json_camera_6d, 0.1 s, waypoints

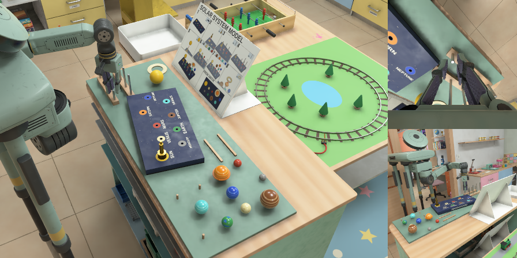R -309 -159 1543, 0 72 69, -94 -23 24, 20. Base. Camera 1029, 0 -73 -69
{"arm": {"position": [-0.309, -0.159, 1.543], "rotation": [-0.331, 0.654, -0.680, -0.944, -0.226, 0.242], "gripper": 0.020}, "base": [0.000, 0.000, 0.000]}

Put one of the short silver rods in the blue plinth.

{"arm": {"position": [-0.309, -0.150, 1.551], "rotation": [-0.342, 0.652, -0.677, -0.940, -0.235, 0.249], "gripper": 0.020}, "base": [0.000, 0.000, 0.000]}
